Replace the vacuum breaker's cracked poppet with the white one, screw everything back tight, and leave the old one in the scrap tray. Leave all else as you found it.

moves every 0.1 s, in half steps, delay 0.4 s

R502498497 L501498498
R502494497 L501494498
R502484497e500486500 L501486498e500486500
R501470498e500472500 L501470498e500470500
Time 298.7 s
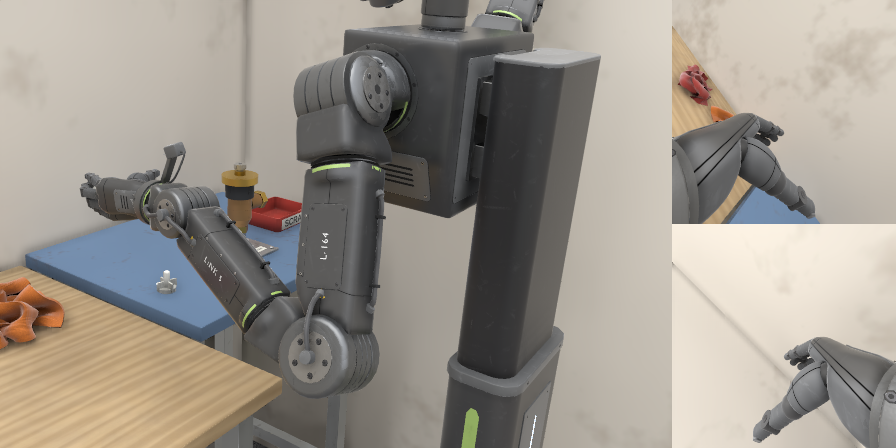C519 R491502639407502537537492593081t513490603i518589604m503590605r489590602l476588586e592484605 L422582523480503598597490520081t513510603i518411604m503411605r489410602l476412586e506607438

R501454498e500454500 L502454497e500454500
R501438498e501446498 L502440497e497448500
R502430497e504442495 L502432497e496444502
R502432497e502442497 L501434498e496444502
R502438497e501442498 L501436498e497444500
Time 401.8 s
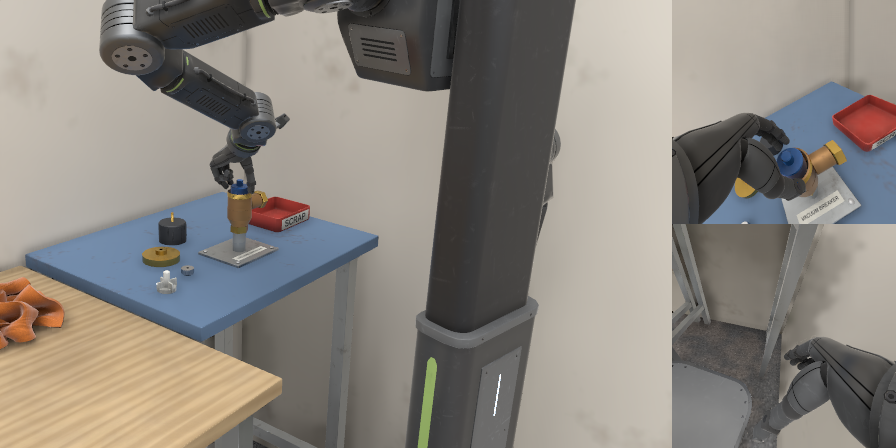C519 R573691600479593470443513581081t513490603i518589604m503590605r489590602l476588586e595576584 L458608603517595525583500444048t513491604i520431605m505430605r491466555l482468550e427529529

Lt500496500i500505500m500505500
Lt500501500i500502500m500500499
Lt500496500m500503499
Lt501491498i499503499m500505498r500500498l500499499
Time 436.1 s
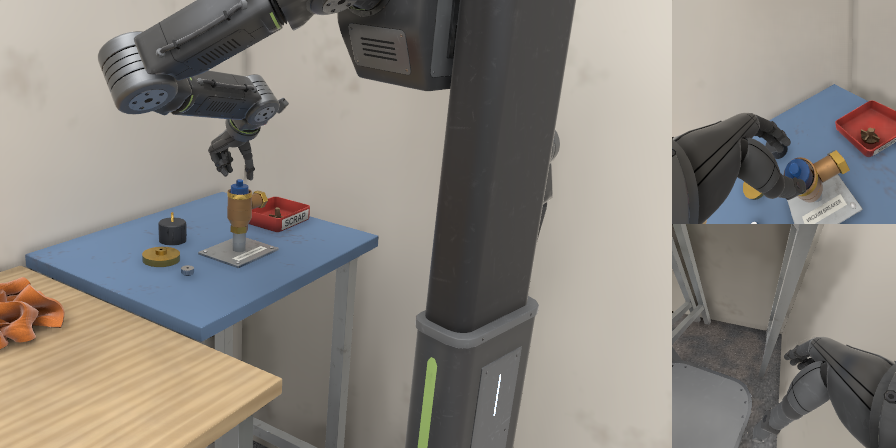C519 R573691600479593470443513581081t513490603i518589604m503590605r489590602l476588586e595576584 L456599604517596523584498445050t512493605i520430606m505431606r492465548l482466544e431541516

L380582539467476491500r500500502e517506576
L387592537467476491500r500500502l500500501
L397596534470476491500
L413592528476480492500r500500502
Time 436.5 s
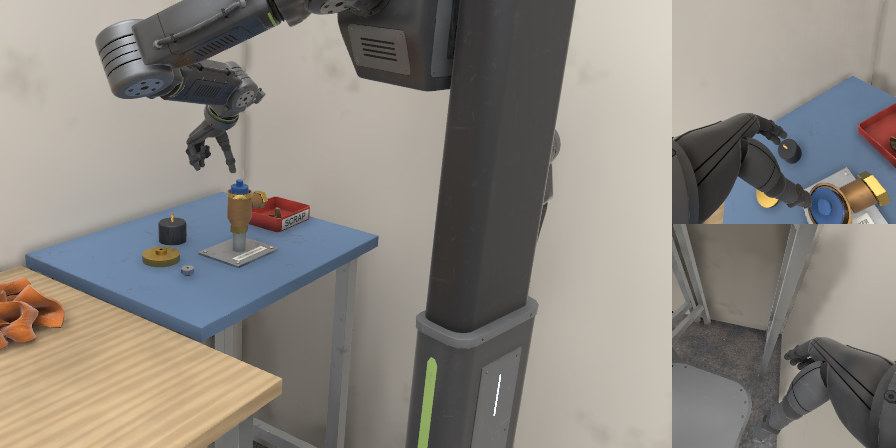C519 R573691600479593470443513581081t513490603i518589604m503590605r489590602l476588586e595576584 L443601608518598513587490452072t512503605i520418606m505419606r492466552l482467548e429537521

L432584520482484494500l501501501
L455568512
L474552506493496500500
L487534501497498500500
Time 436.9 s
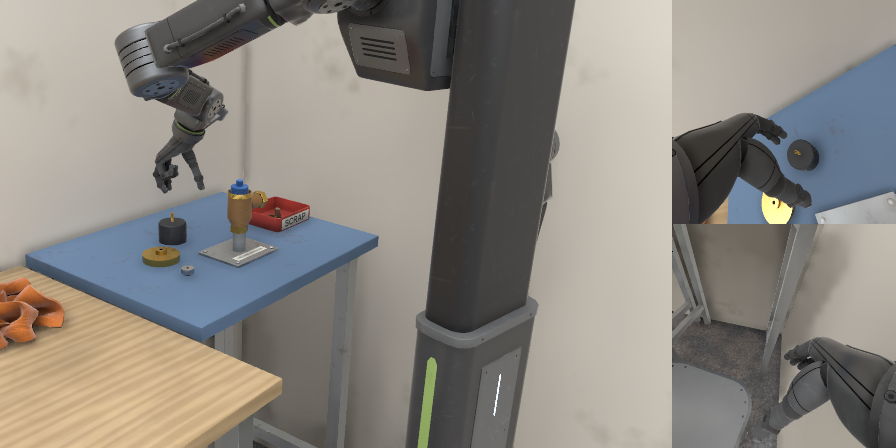C519 R573691600479593470443513581081t513490603i518589604m503590605r489590602l476588586e595576584 L426615613523597498591478466072t512503605i520418606m505419606r492466554l482466549e432538533

hold
hold
hold
hold
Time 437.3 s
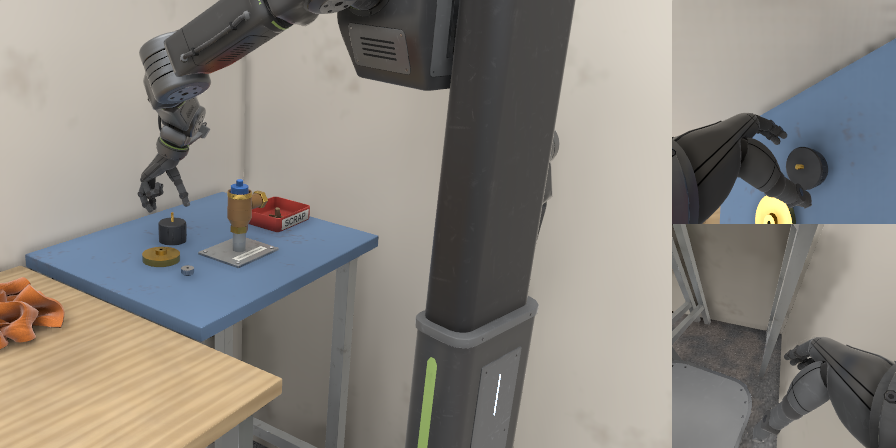C519 R573691600479593470443513581081t513490603i518589604m503590605r489590602l476588586e595576584 L418625616526596493592473473072t512503605i520418606m505419606r492466556l482467550e439542544

hold
L501514498
L504528498
L508544496
L511552495502502501500
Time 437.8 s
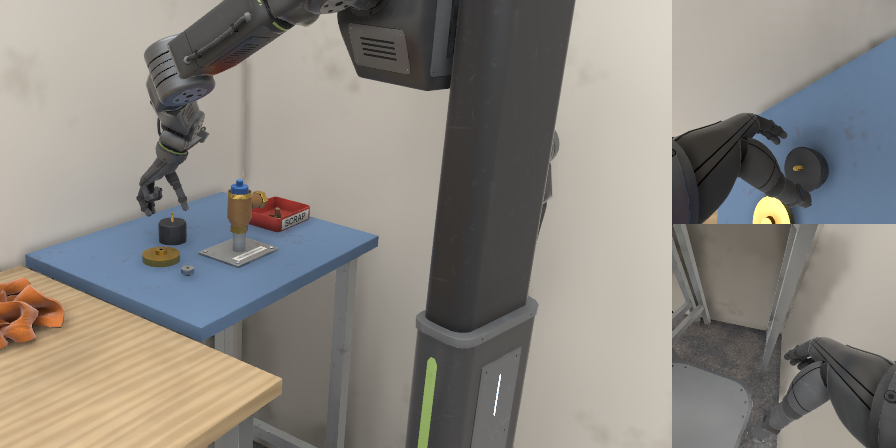C519 R573691600479593470443513581081t513490603i518589604m503590605r489590602l476588586e595576584 L418626616525596492593473473072t512503605i520418606m505419606r492466556l483467550e440543545

L512550494
L511540495
L505526496
hold
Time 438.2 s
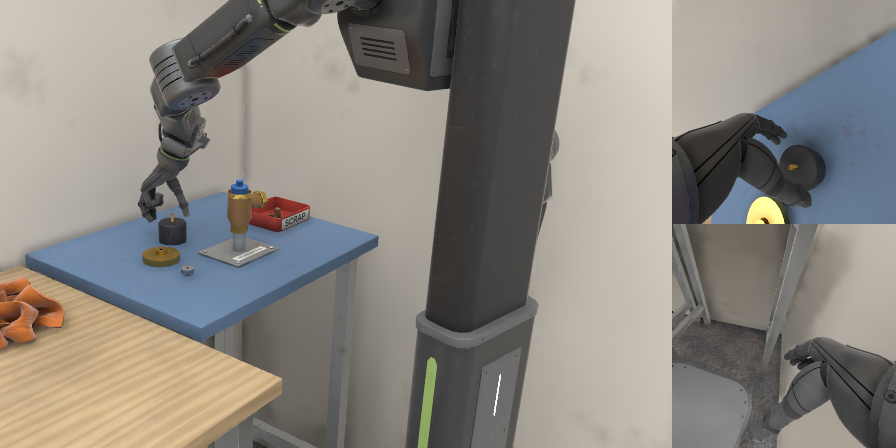C519 R573691600479593470443513581081t513490603i518589604m503590605r489590602l476588586e595576584 L419631616525596492593473473072t512503605i520418606m505419606r492466556l483467550e442545547

hold
hold
hold
Lt500499500i500501500m500502500
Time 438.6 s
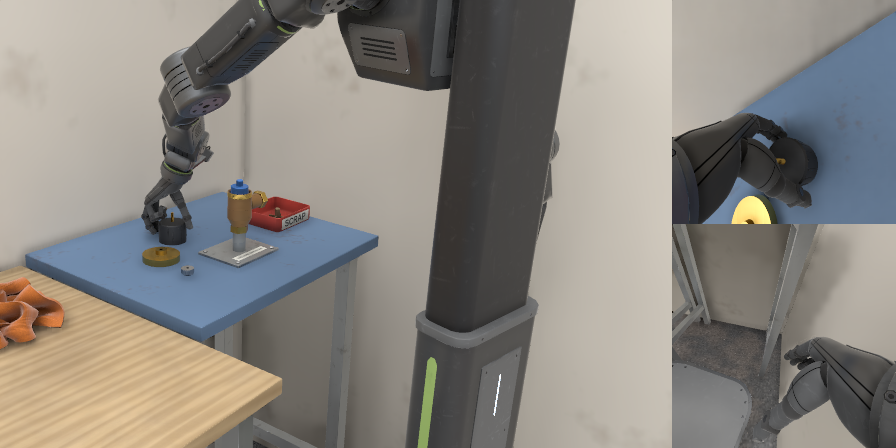C519 R573691600479593470443513581081t513490603i518589604m503590605r489590602l476588586e595576584 L421637615525597493593474472072t512503605i520418606m505419606r492466556l483467550e446548549

Lt500497500i500503500m500504500
Lt500497500m500504500
Lt500497500i500503500m500504500
Lt500497500i500503500m500505500
Lm500505500
Lt500497500i500503500m500505500
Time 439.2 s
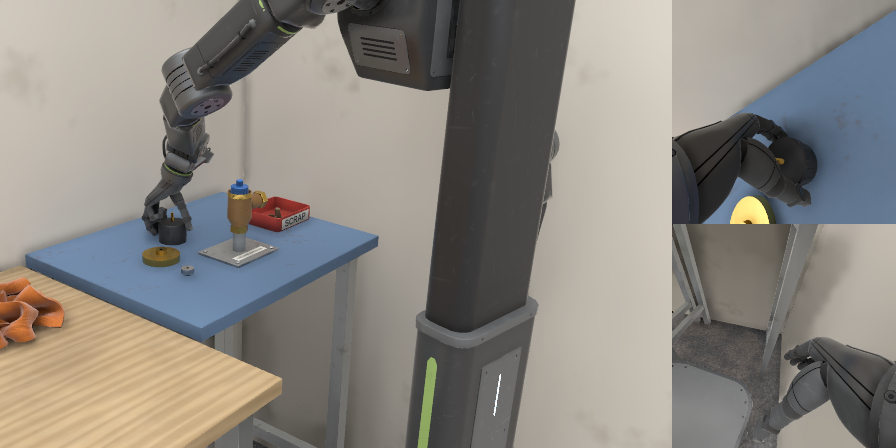C519 R573691600479593470443513581081t513490603i518589604m503590605r489590602l476588586e595576584 L421637615525597493593474472067t512501605i520421606m505421606r492466556l483467550e447549549

Li500503500m500502500
Lt500502500m500500499
Li500503500
hold
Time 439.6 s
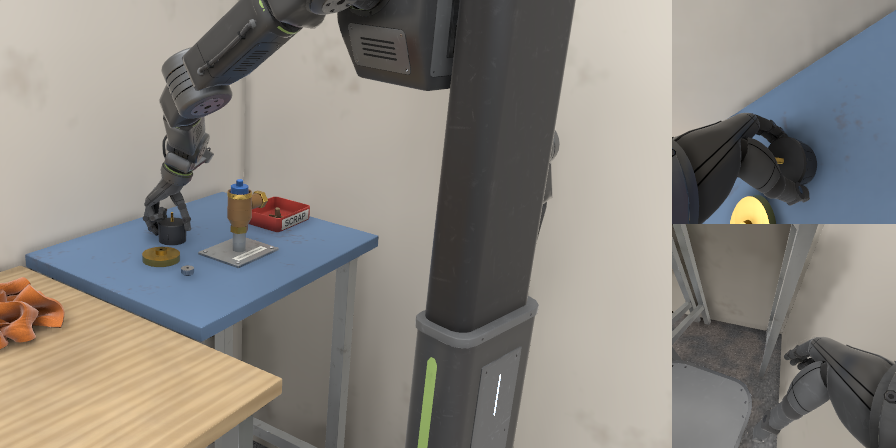C519 R573691600479593470443513581081t513490603i518589604m503590605r489590602l476588586e595576584 L421637615525597493593474472060t513498605i520424606m505426606r492466556l483467550e447549549

Lt500502499i500503499
Lt500501500i500503500
Lt500501500i500504500
Li500505500
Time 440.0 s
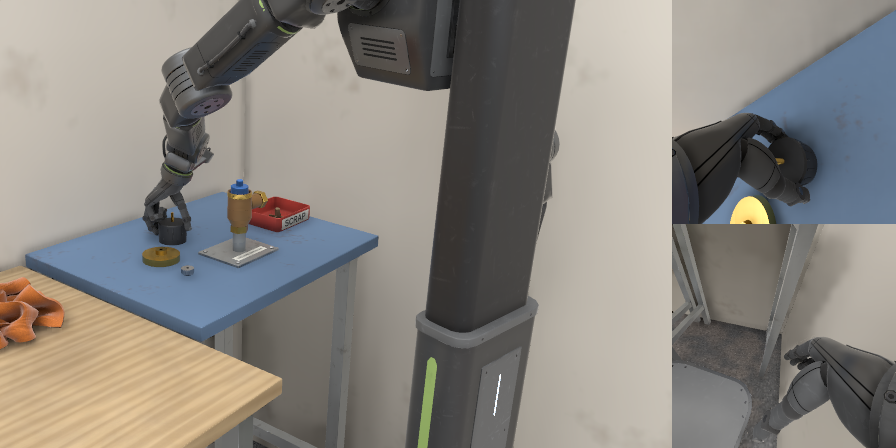C519 R573691600479593470443513581081t513490603i518589604m503590605r489590602l476588586e595576584 L420637615525597493593474472060t512500605i520427606m505427605r492466556l483467550e447549549

Lt500499500i499500500
Lt500492501i499502500m500503500r500500499l500500499
Lt501485501i499505500m500506500r500500497l500500498
L500498497t501482500i500508499m500508499
L500486497i500509499l501500498
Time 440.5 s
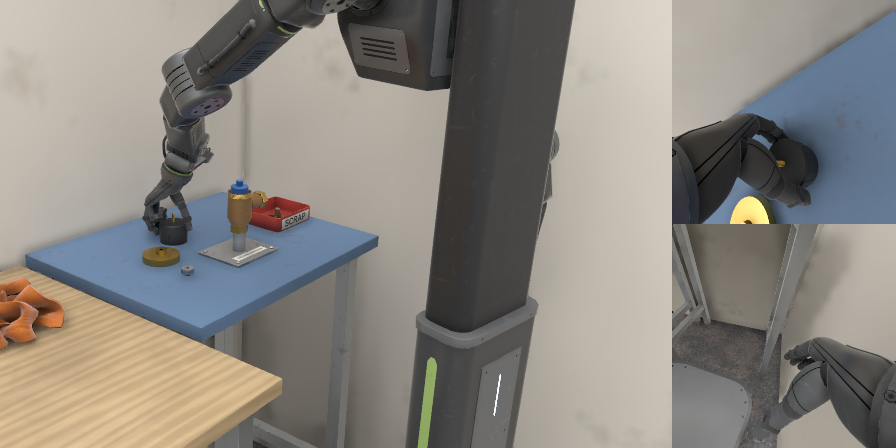C519 R573691600479593470443513581081t513490603i518589604m503590605r489590602l476588586e595576584 L420637615525597493593474472061t512502605i520431606m505427605r492466556l483467550e447549549

L500472497i499511499m500508499r500500498l501500498e477484488
L498464499i499512499m500509499r500500498
L500464497r500500498l500500498
L500474497t500486500i499511499r500500498l500500498
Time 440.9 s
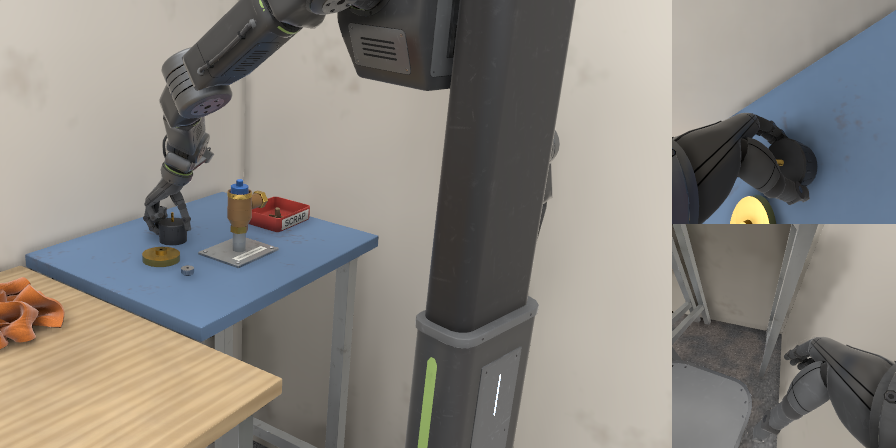C519 R573691600479593470443513581081t513490603i518589604m503590605r489590602l476588586e595576584 L421637615525597493593474472055t513497605i520430606m505429605r492466553l482467549e447549549

hold
Lt500485500i499510499m500507499r500500498l500500498
hold
hold
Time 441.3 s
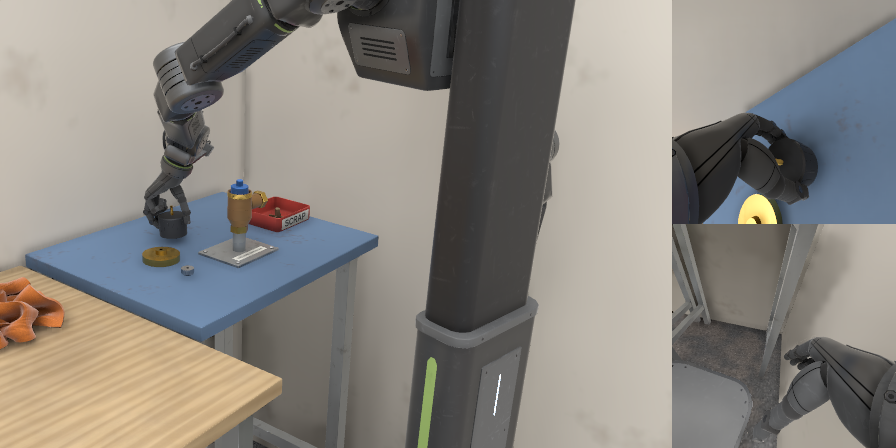C519 R573691600479593470443513581081t513490603i518589604m503590605r489590602l476588586e595576584 L420633615525597493593474472054t513497605i520431606m505430605r492466551l483467546e443546547

L505480496500496500500r499499499l500499499
L512456494500492500500
L531422488499476502500
L548396481499458502500e458458472
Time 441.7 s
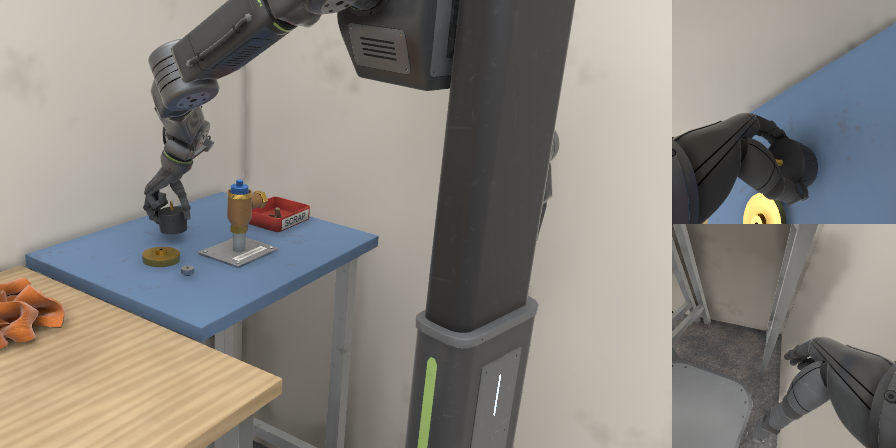C519 R573691600479593470443513581081t513490603i518589604m503590605r489590602l476588586e595576584 L421631615525597493593474472054t512497605i520431606m506430605r492466549l482467544e442545546

L570378474498440503500t501485500r500499499l500499500e453434486
L587372472498430503500e450388521
L599376465496424502500e457344556
L604382459495422504500e476316581
